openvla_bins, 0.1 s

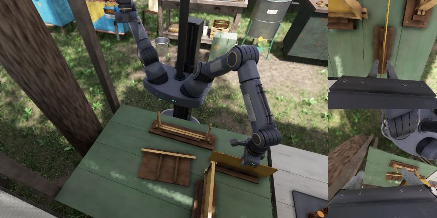R -192 -399 885, 4 85 52, 100 -6 3, 110. L 372 243 743, 2 64 77, 33 -73 59, 22. Base. Camera 845, -2 -66 -75

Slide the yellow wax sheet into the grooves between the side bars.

128 128 128 128 128 128 255 128 128 128 127 128 128 42 128 128 128
